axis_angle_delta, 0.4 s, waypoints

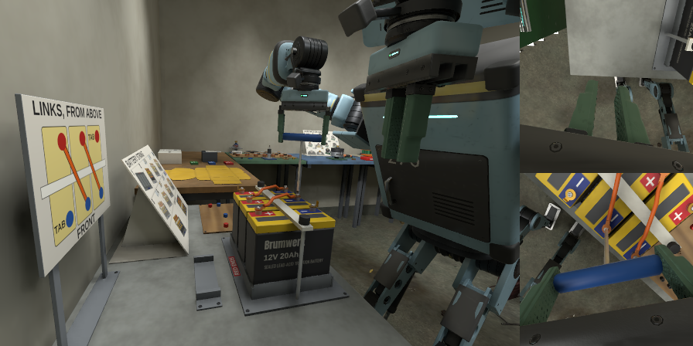R 370 -160 325, 0 0 -100, 74 -67 0, 99. L 471 176 332, -1 0 -100, -34 -94 1, 20. Base. Camera 751 364 352, -44 -88 -19, -90 44 5

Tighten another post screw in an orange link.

right position: -0.1 0.1 0.0; rotation: 0.00 0.00 1.00 52.6; gripper: 8.9
left position: 0.0 0.0 0.0
base: 0.0 0.1 0.0
